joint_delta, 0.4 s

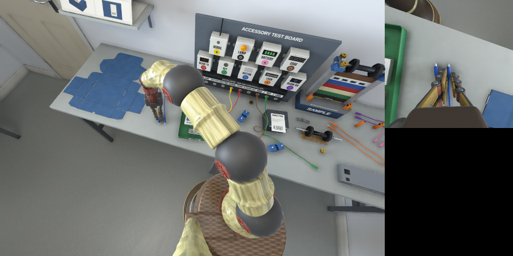R joints -39 40 34 61 7 54 -153, 520 429 23, -19 -3 -98, -13 99 0, 10. Torso joints 190. Base. Camera 39 200 909, 43 2 -90, 5 -100 0

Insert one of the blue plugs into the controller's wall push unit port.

R482414527576510484514490
